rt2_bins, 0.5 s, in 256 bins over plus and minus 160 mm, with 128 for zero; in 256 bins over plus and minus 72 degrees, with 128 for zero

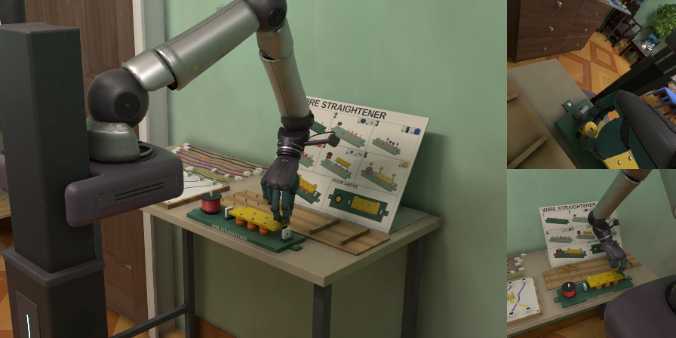R 466 -64 54, 0 -1 -100, -93 -37 0, 18, tips 15 31 125, 23 62 125, 6 65 125, -11 43 56, -22 42 51. Base. Camera -633 -1068 632, 67 68 -30, 71 -70 0

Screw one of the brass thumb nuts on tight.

0 126 127 128 128 128 22 247 128 128 128 128 128 128 128 128 128 128 128 128 128 128 128 128 128 128
